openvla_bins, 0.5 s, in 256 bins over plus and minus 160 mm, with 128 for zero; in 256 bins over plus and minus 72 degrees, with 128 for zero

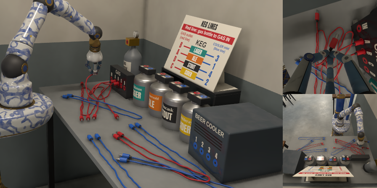R -268 -123 2079, -11 79 60, 94 28 -20, 1, tips 0 -11 147, 4 4 147, -7 5 144. Base. Camera 1478, 6 -94 -33

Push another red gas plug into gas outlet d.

185 155 78 128 201 140 0 128 130 127 127 127 128 129 127 128 128 128 128
